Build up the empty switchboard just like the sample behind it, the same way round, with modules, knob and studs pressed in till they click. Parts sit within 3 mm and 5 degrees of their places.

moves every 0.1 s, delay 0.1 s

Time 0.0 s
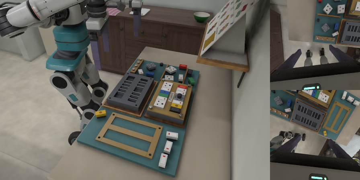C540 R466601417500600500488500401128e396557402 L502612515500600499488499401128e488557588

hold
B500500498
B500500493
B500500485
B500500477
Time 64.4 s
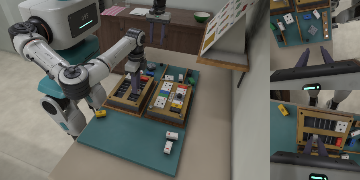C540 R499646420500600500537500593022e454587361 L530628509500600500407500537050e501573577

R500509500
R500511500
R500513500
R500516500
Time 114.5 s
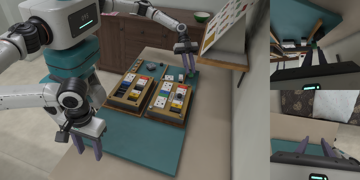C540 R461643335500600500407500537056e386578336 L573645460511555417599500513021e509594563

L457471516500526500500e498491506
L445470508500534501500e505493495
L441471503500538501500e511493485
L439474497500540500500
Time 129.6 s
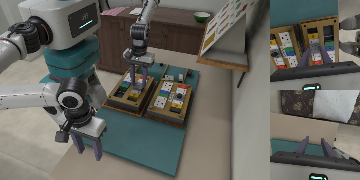C540 R461643335500600500407500537056e386578336 L503644429500600500407500536044e517562501

L499506499
L499504499
hold
L500500499
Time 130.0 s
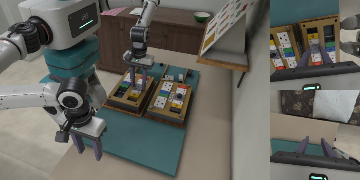C540 R461643335500600500407500537056e386578336 L503646429500600500407500537044e518563500

hold
L500500499
L500503499
L500507499
L499510500
L499514500
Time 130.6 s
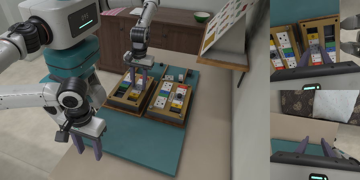C540 R461643335500600500407500537056e386578336 L503647429500600500407500537044e518564500

L499518500
L499521500
L499520500
L499519500
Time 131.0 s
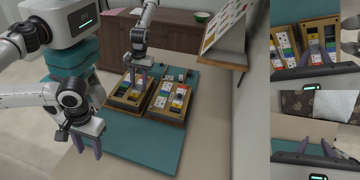C540 R461643335500600500407500537056e386578336 L503648429501600499407501536044e518564500

hold
hold
L499510500e500502499
L499502500501500501512e499497499
L499500500
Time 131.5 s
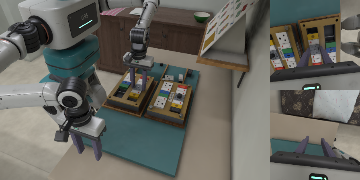C540 R461643335500600500407500537056e386578336 L503648429501600500407501537044e518564500

hold
hold
hold
hold
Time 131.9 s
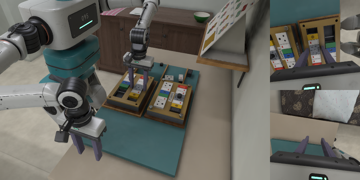C540 R461643335500600500407500537056e386579336 L502648428500600500407500537056e517564500

hold
hold
L500494500
L500488500500500500464
L501490500
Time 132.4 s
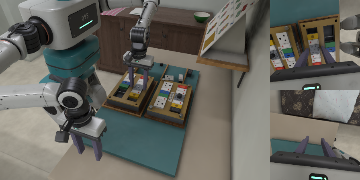C540 R461643335500600500407500537056e386579336 L502646428500600500407500537056e517563500

hold
hold
hold
hold
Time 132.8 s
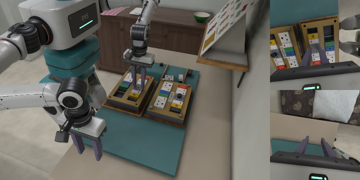C540 R461643335500600500407500537056e386579336 L503644428500600500407500537021e517562500

L499501500
L500505500
L501509500
L501510500
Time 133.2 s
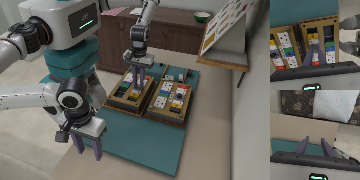C540 R461643335500600500407500537056e386579336 L503646429500600500407500537020e517562500

L500510500
L500512500
L500516500
L500517500
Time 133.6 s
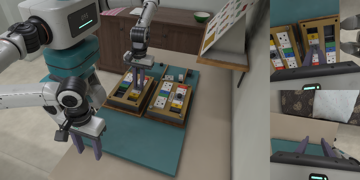C540 R461643335500600500407500537056e386578336 L503647429500600500407500537020e518564500

hold
hold
L500519500
L500520500
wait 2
L500510500
L501500501
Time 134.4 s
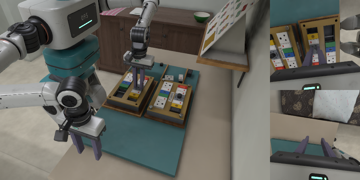C540 R461643335500600500407500537056e386579336 L503647429500600500407500537020e518564500

L505491503499497500500e501492507
L512485507498493500539e502488514
L526484517497484501500
L541489526496476501500
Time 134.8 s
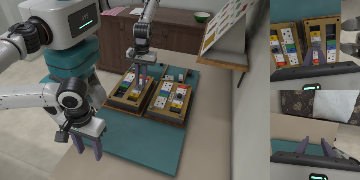C540 R461643335500600500407500537056e386579336 L507643431500600498404500529020e518561503

L550496531494471500500
L553502533494468500500e504503547
L554505533494468499500e501504542
L554506533494468498500e498503539
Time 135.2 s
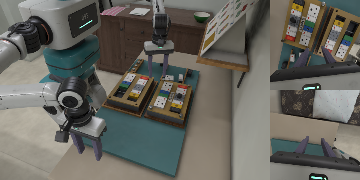C540 R461643335500600500407500537056e386578336 L529641445502599489401500483059e521561523

L553506533494468497500
L554505533495468496500
L554506533495468496500
L553505533496469496500e497504516
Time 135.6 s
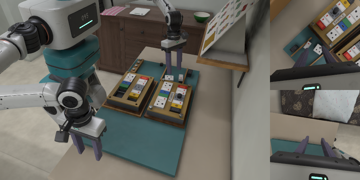C540 R461643335500600500407500537056e386578336 L553644460513598484422500438059e520564539

L548504530497471495500e498501509
L541504525497476495500e499503506
L527505516498485497500e500503502
L513507506500493498500
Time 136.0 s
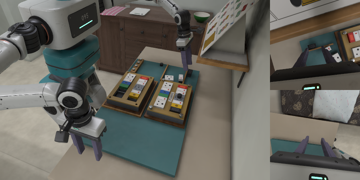C540 R461643335500600500407500537056e386578336 L573646472525596486453499412059e519566544

L506510500
L503511499
L502508499
L501505499
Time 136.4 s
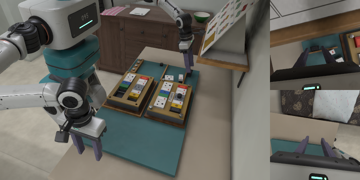C540 R461643335500600500407500537056e386578336 L576650472526596488456500410059e520567543

hold
hold
hold
L503504500500498500500
L505508499499496500500
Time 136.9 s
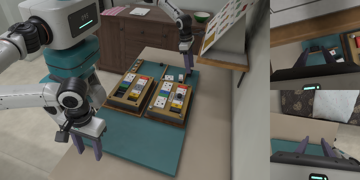C540 R461643335500600500407500537056e386578336 L576651472526596488456500410059e520568542

L504509499500497500500
L502507499
L501504500
hold
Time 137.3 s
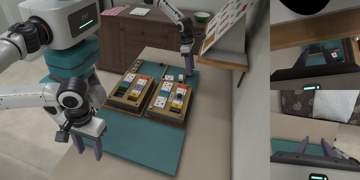C540 R461643335500600500407500537056e386578336 L578654472527596489459500409059e520570540

hold
L500500500500500500460
L500500500500500500460
L500500500500500500460
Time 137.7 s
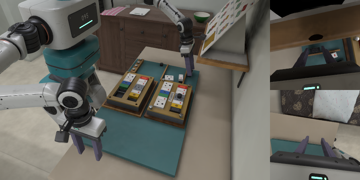C540 R461643335500600500407500537056e386578336 L578654472527596489459500409057e520570540

L500500500500500500460
L500500500500500500490
L500500500500500500490
L500500500500500500490
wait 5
L498493501
L494484501
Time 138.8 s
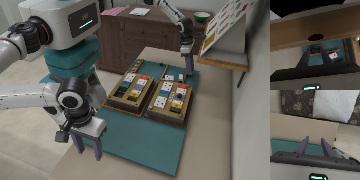C540 R461643335500600500407500537056e386578336 L578654472527596489459500409044e520570540

L486471498500503500500
L476462493500508500500e494480512
L464467481500516500500e495481507
L454479468500523501500e498488499
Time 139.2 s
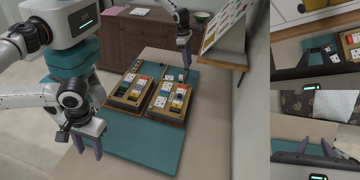C540 R461643335500600500407500537056e386578336 L570640470526595486451500413044e519564544

L451489461500526501500e501493492
L451494459500527501500
L451496458500528501500
L451497458500528501500
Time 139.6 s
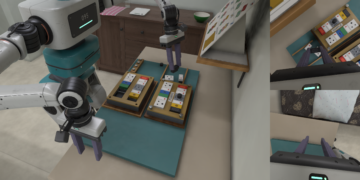C540 R461643335500600500407500537056e386578336 L548636453518596477421501439044e519560541

L451496458499527500500e504498473
L451496459499527500500e503497470
L451496459500528501500e502498466
L451496459500528501500e501502463
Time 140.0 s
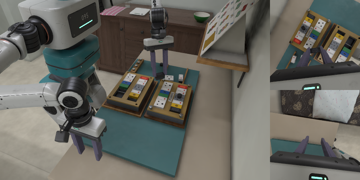C540 R461643335500600500407500537056e386578336 L526634434507596472403501477044e520559529

L451496459500527500500e499503461
L452496459499527500500e496502458
L456496462499525501500e494503460
L462498468499521501500e493504465
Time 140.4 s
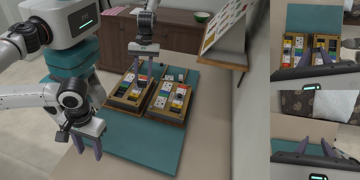C540 R461643335500600500407500537056e386578336 L504632416495596472402500520044e520560511

L475504480499513500500e495506477
L489511491500506500500e498507489
L497519497
L500524500
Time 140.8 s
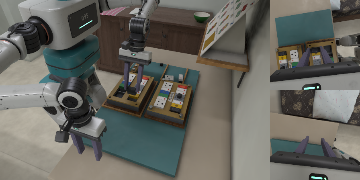C540 R461643335500600500407500537056e386578336 L495635408489596473407500537044e517562500

L501519500499500500500
L501511500
L500505500
hold
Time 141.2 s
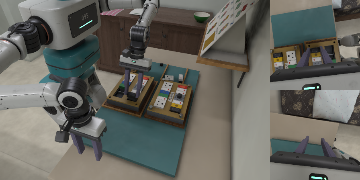C540 R461643335500600500407500537056e386578336 L495642408489596473407500537044e518567499

hold
hold
L500502501
L500504501
L500506500
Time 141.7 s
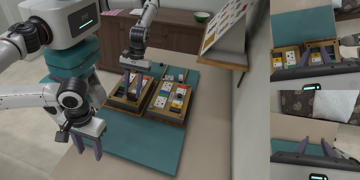C540 R461643335500600500407500537056e386578336 L495643408489596473407500537044e518567499

L501506500
hold
L500501500
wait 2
L500505500
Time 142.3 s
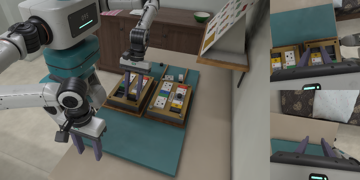C540 R461643335500600500407500537056e386578336 L495645408489596473407500537044e518568499

L499509500
L499512500
L499516499
L499516499
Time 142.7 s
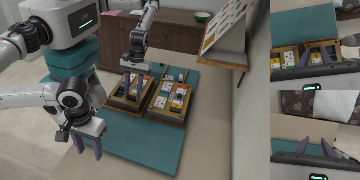C540 R461643335500600500407500537056e386578336 L495647408489595472407500537044e518569499

L499519498
L499519498
hold
hold
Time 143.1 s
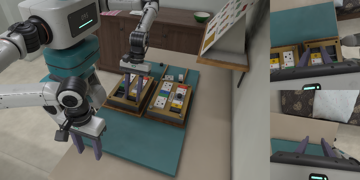C540 R461643335500600500407500537056e386578336 L495648408489595472407500537044e518570499

L499508500
L499502500501500500512e500497501
L499500501e499496498
Le499498498
L500500500
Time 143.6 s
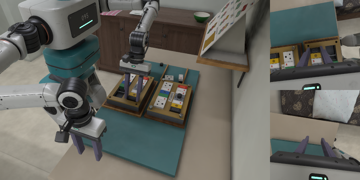C540 R461643335500600500407500537056e386578336 L495648408490596473407500536054e518569499

hold
hold
hold
L504493503501503500500
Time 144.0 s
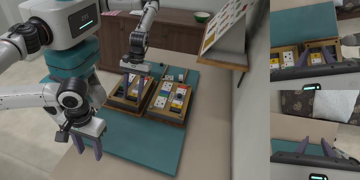C540 R461643335500600500407500537056e386579336 L495648408490596473407500537056e518569499

L510486509503507499503
L524483519506515496500
L537486530509523494500
L543493536511527493500e501490507
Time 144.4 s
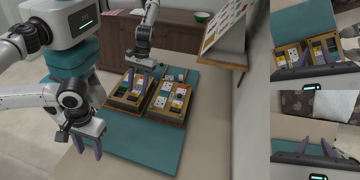C540 R461643335500600500407500537056e386579336 L503642415490598481415501552056e518567501

L547499539512529491500
L548501540510531488500
L548503540509531487500
L548502540508531486500e503492522
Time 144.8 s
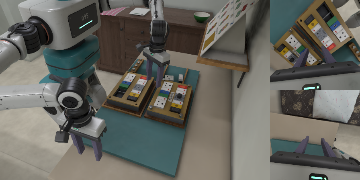C540 R461643335500600500407500537056e386578336 L523642432501600500446501584059e519564505

L548502540506531486500e503490529
L548502539504530485500
L547502538502529485500
L542501534501527487500
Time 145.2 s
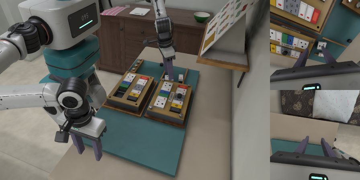C540 R461643335500600500407500537056e386578336 L545642450524597502491501600059e521561519

L535502529500522489500
L523505517500514493500
L512510507500506497500
L508514501
